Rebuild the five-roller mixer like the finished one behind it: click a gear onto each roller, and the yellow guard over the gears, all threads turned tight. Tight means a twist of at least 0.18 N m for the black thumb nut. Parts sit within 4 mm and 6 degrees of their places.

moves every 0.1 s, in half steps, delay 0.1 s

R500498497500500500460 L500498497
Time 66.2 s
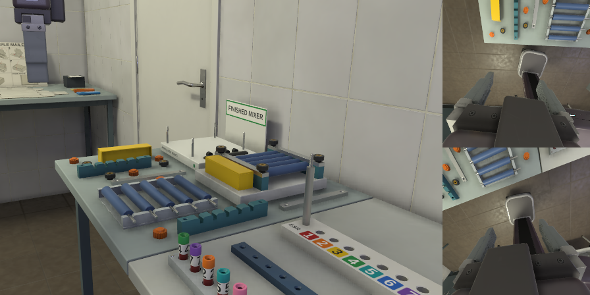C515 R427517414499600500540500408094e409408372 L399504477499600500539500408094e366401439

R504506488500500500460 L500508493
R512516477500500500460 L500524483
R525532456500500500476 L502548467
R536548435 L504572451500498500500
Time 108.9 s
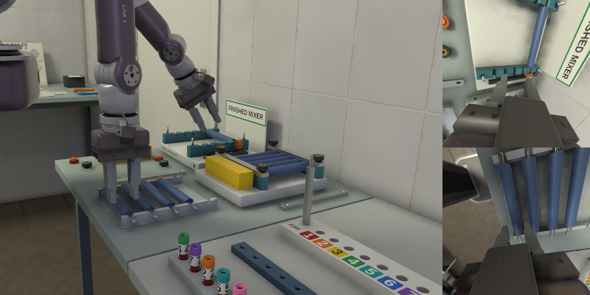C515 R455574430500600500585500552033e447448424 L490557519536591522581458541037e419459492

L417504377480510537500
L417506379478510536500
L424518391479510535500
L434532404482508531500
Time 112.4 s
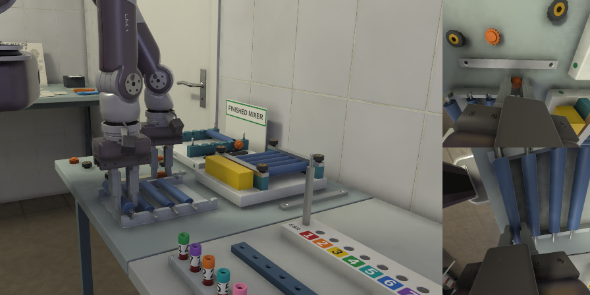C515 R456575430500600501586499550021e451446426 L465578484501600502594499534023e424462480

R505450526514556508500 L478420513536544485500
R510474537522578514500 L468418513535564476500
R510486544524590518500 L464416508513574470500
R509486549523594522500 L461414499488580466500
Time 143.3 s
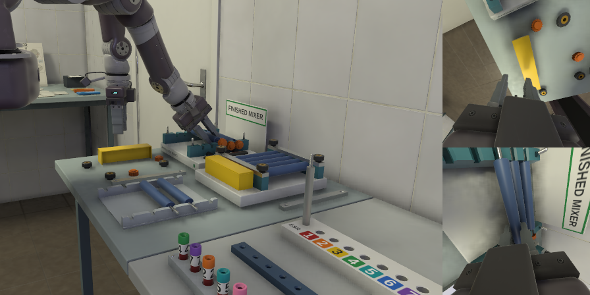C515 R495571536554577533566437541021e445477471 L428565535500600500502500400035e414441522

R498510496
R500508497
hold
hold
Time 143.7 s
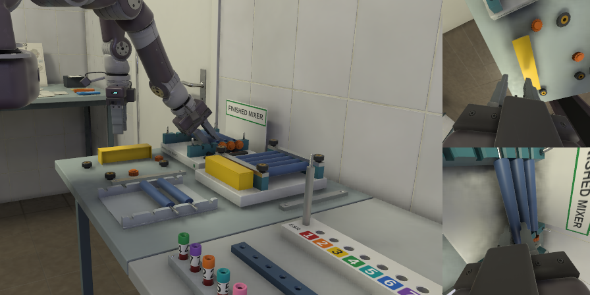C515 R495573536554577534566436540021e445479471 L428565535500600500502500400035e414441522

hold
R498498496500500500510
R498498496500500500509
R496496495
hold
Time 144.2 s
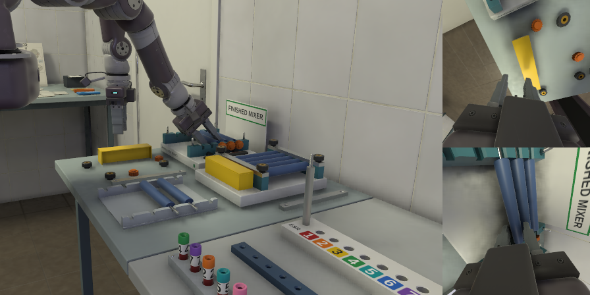C515 R495573536554577534566437540030e445479471 L428565535500600500502500400035e414441522

hold
hold
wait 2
R492478491
R483458485 L502498497
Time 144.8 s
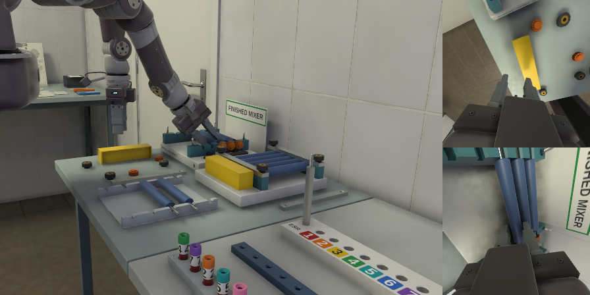C515 R495573536554577534566437540030e445479471 L428565535500600500502500400035e414441522

R486438485499500502500 L515498493
R493432480496500505500 L534496491
R495448456491500516500 L563494485
R492476427484500525500 L586494481
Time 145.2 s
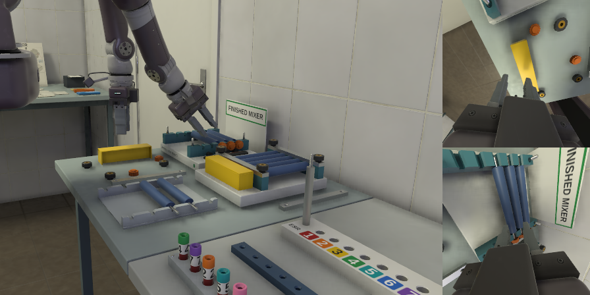C515 R492560532551579532567439542030e445462469 L433565534500600500502500400035e418442518

R488496399477502535500 L587496480
R483506378471502543500 L580496482498500499500
R478508365469500549500 L562510486
R474508357466500552500 L546526489
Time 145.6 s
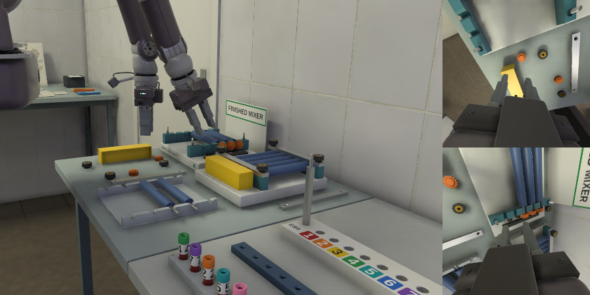C515 R489559510528594517580467550030e453450461 L452565530499600500502500400035e426447513

R476506358474500545500 L526534492
R479504360483500530500 L510532497
R483504358491500516500 L500522497
R486504358495500506500 L497508498
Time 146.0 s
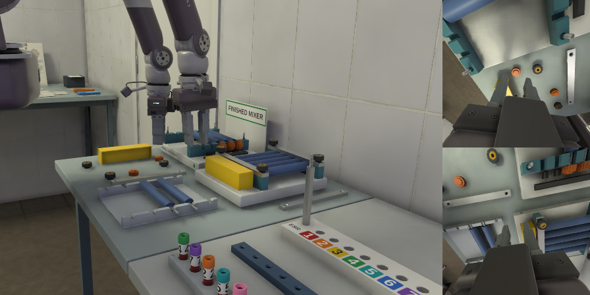C515 R486561484503600502585496553030e460445453 L457571529499600500502500400035e429453513

R488504364
R488506374
R491522401
R493542435
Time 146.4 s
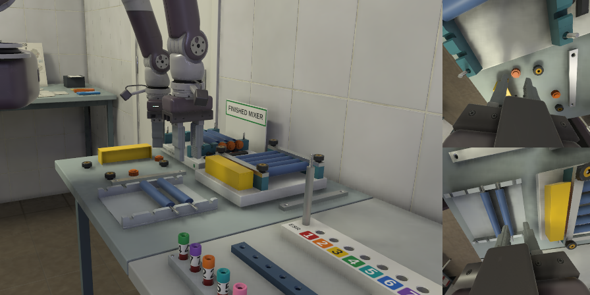C515 R483562455501600501585499553030e466438440 L457572529500600500502500400035e429454513

R495552466
R497550488
R498534496
hold
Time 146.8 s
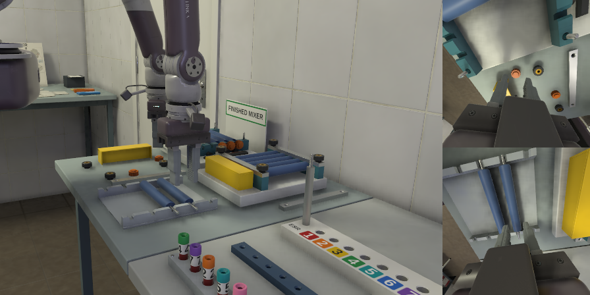C515 R482572446500600500585500553030e472446439 L457573529500600500502500400035e429454513

hold
hold
hold
hold
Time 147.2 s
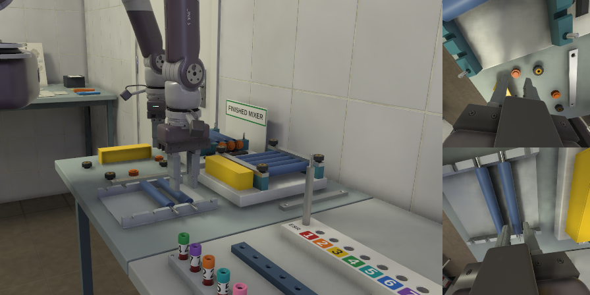C515 R482574446500600500585500552030e473448439 L457572529500600500502500400035e429454513

R499500502
L497498500
R497498500
hold
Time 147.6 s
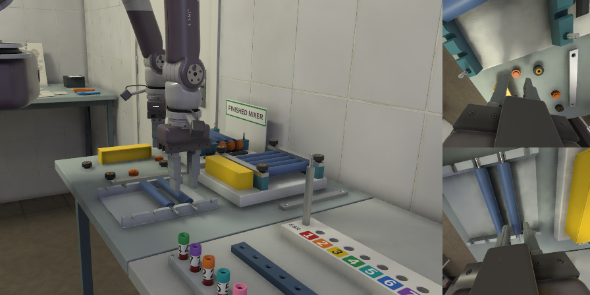C515 R482574447500600500585500552030e473448440 L457573529500600500502500400035e429454513

hold
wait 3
R497504498 L498522499502498501500
R497512498500502500500 L498544499
R497522498 L498544499
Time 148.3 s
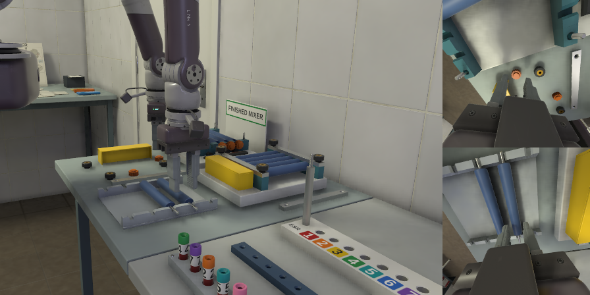C515 R482575446500600500585500552030e473448440 L457576529499600500503500400035e430456514

R498528499 L498532499
R498526499 L498522499
R497518498 L498514499
R497510498 L497506498
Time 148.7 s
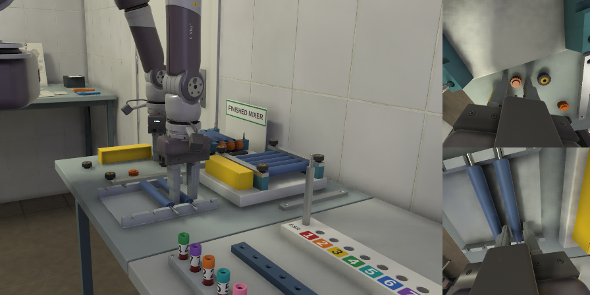C515 R482581446500600500586500552030e475454441 L457583529499600500503500400035e432463514

Re508502506
Re508500506
R498498499500500500470 L498498499500500500464
hold
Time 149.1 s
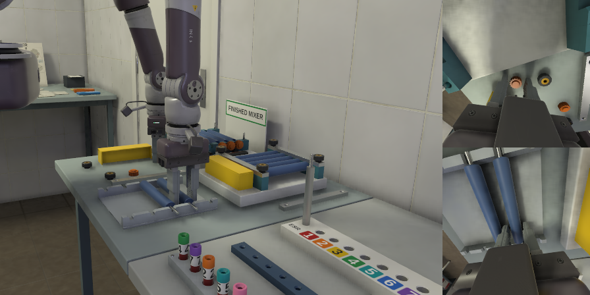C515 R482581446500600500586500552028e475455441 L457583529499600500503501400034e432464514

R498498499
hold
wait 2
R498478499 L498476499
R498456499 L500450500
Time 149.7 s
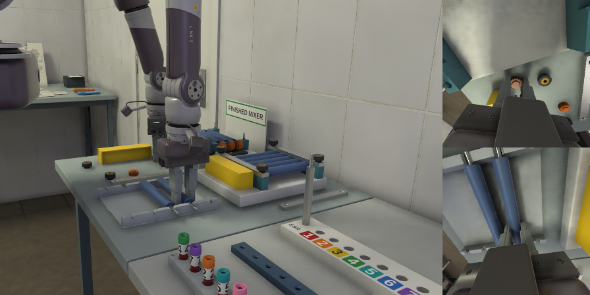C515 R482580447500600500586500552021e474453440 L457582529499600501503501400023e431462514

R494442501501512498500 L498426499
R493438502501524496500 L498414496
R492454507502538494500 L495426486502498494500
R493478510502548491500 L494452478505494486500
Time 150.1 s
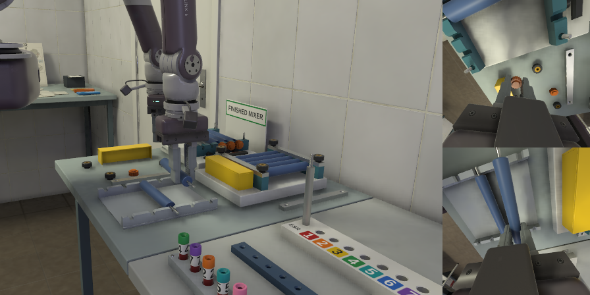C515 R482568447503600501593497536021e469442438 L456566528501600501503501400023e427448511

R493488510502552491500e464498495 L496464472507494483500
R490492507504546495500 L494466468507494480500
R491494508507538500500 L495470466505494479500
R492496507509534502500 L495470466505494479500
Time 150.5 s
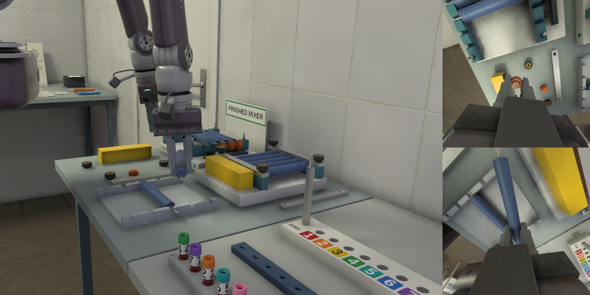C515 R480566450507600502600493503021e464441438 L455559522516598507509506401023e423438506

R491496506509532502500 L492470467505494479500
R491494506509532502500 L491470466505494479500
R491494506509532502500 L490468463502494477500
R492494507510532503500 L492468460496492475500
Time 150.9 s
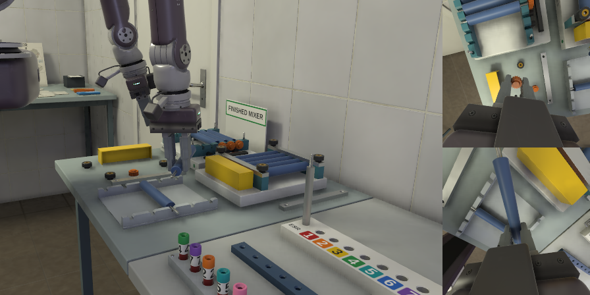C515 R479565452507600507597495478021e464440438 L454552514531594513515508401023e416433499

R491494508511532506500 L493472462494494478500
R491496508511532506500 L496482475495496484500
R492496507511530506500 L498492489e421524466
R492494507511530506500 L498498496e333584434
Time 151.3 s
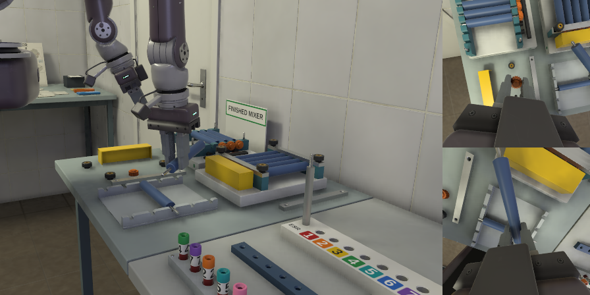C515 R479564454505599513589501455021e467439439 L454549509542590510519502402023e408432494

R490494503508520503500 Le374568449
Le407556464
Le412558465
Le410556463
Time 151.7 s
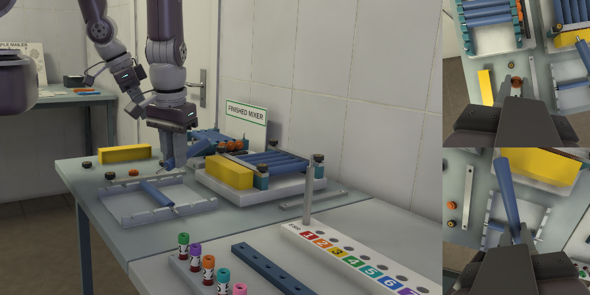C515 R478564455505599516585504448021e466438438 L453549509542590511519503402023e403433493

Le410556463
L495498496e409556462
Le410556463
Le410556463
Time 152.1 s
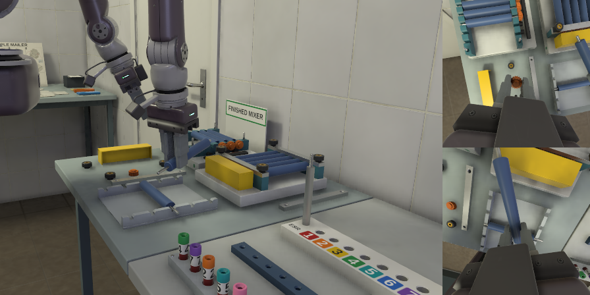C515 R478564455505599516585504448021e466438438 L453549509542590511519503402023e403433493

Le410556463
hold
hold
R495496504505512504500 L495490486488496496500
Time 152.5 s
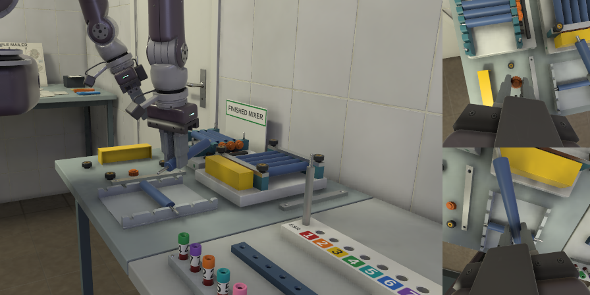C515 R478564455505599516585504448021e466438438 L453549509542590511519503402023e403433492

R492494507511524508500 L491482471473490490500
R489492512518540516500 L490470450453482486500
R487488518523558522500 L485458429434476481500
R483486520527570530500 L480450416421474482500
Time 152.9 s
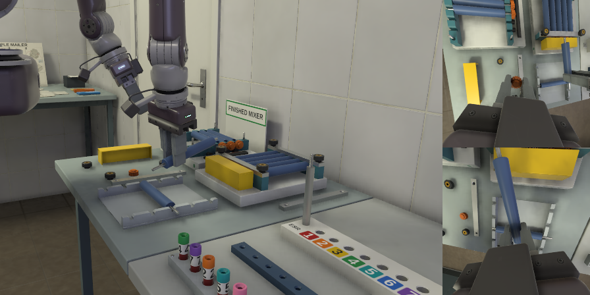C515 R476562458501596527564520426021e468438436 L451542499550586489531470410023e406426498

R481484523530574537500 L480448416419478485500
R479482525531574543500 L491462428431482489500
R482482524530574547500 L503482442449488492500
R484484525528572550500 L514502458470494493500
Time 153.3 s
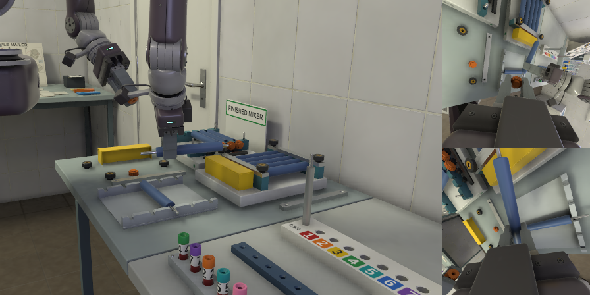C515 R473559462495589546515546413021e471439433 L449535485560570460538432437023e406426503

R482482524527568555500 L520514473488498496500
R482480524526566559500 L513512485
R483480523523562559500
R482480521521552553500
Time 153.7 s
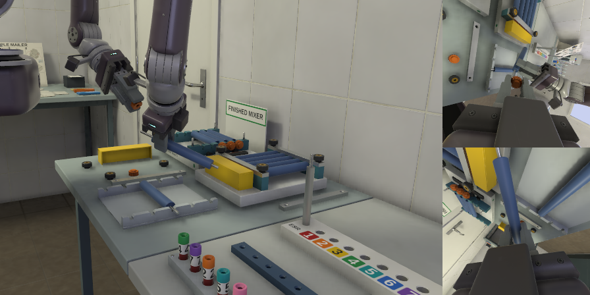C515 R470556468489574566451554431021e476443430 L452537480562565455537426444023e411431504

R480480520516538542500
R480478517511522526500
R479478515504510511500
R486486509
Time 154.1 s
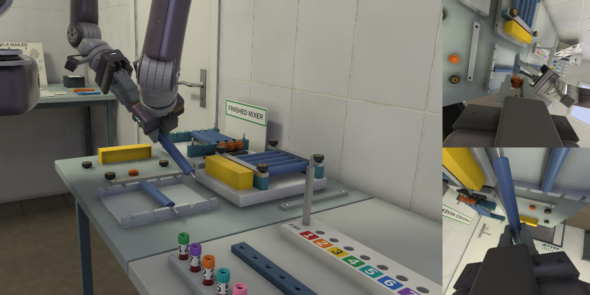C515 R465551473488564576423543452021e477445430 L452537480562565455537426444023e411431504

hold
R498498499
hold
hold
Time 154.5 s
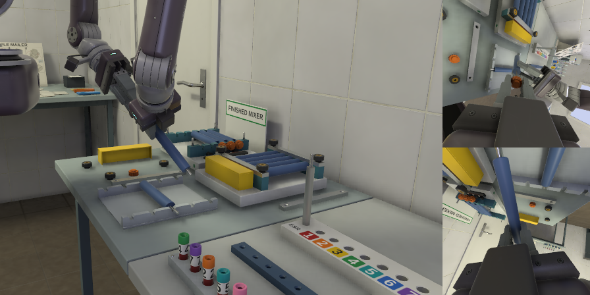C515 R465550473488564576423543453021e476445431 L452537480562565455537426444023e411431504

hold
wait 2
L504504491
L511510486
L511510486
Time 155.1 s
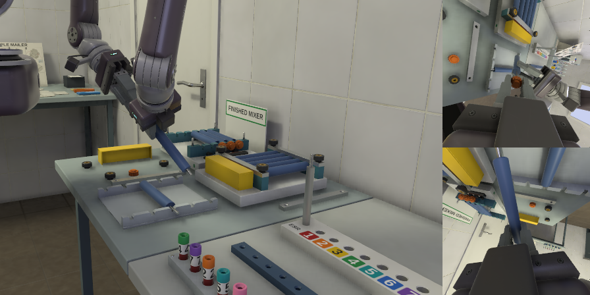C515 R465550473489564576423543452021e476444431 L453538479562565455537426444023e413432503

L510508490
L508508493
L505508494
L504504495
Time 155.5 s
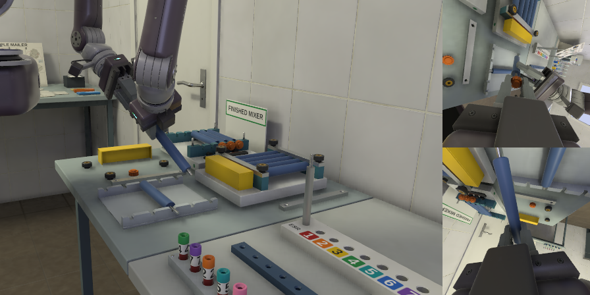C515 R465550473488564576423543452021e476444431 L455540477562565455537426444023e416435501

hold
L498498499
hold
L500500497
L505504494
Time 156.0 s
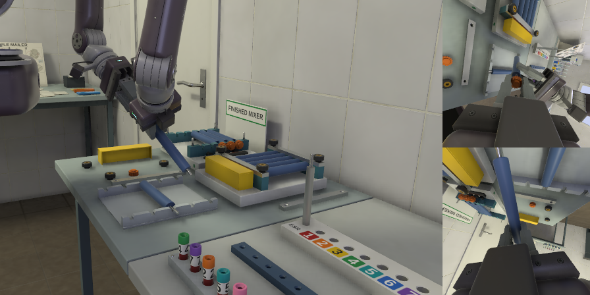C515 R465550473488564576423543453021e476445431 L456540477562565455537426444023e416435501

L510510490
L514514488
L516518485
hold
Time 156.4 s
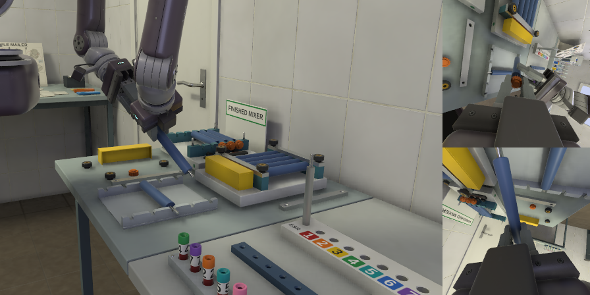C515 R466551472490565575423542453021e477445430 L457542476562565455537426444023e417436501

L510510490498500499500
L502502494
L496496499
L490490503
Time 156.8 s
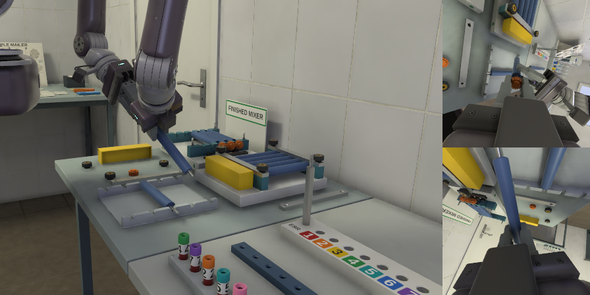C515 R465551473489564576423542453021e477444431 L457542476562564455537425445023e417436501

L489488504500500500500
L490490503
hold
hold
L496494502500500500513
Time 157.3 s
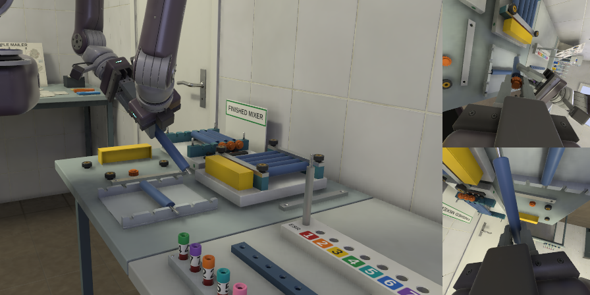C515 R464550473488563576423543452021e476444431 L456541477562565456537426444023e416435501

L497496500
L497496500498500499500
L498500499
hold
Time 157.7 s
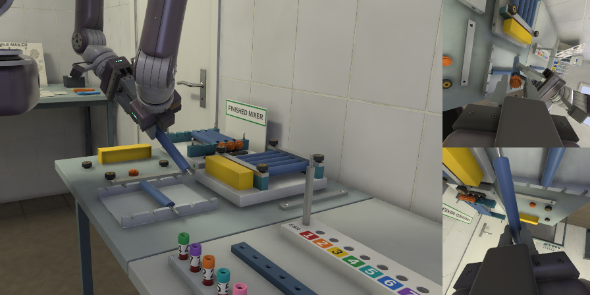C515 R465550473488564576423543452021e476445431 L456540477562564456537426445036e416435501

hold
hold
R505506494500498497500 L485486507
R513512490498494489500 L473478520504498498500
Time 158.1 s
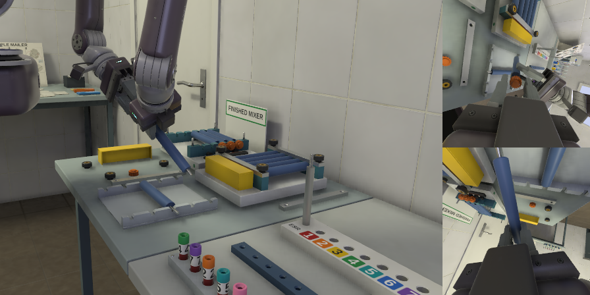C515 R465551473488564576424543452021e477445430 L455540477562564455537425445036e415434502

R510510493497482470500 L467490535517492487500
R504506498494470451500 L462510549533484479500
R502504501492458434500 L454528573557478477500
R503504502489450424500 L442540596576476484500
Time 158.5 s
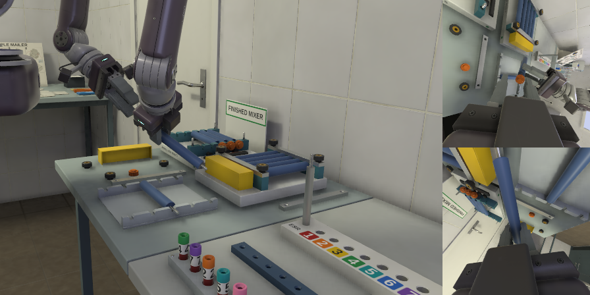C515 R467553472496570571454562436021e475444433 L447541488574563478534436431036e410437505

R505506506487444420500 L422550606583482512500
R507506510482442420500 L406558607576486541500
R511504516480442423500 L397562596543486569500
R512504524476440425500 L390560585509484586500
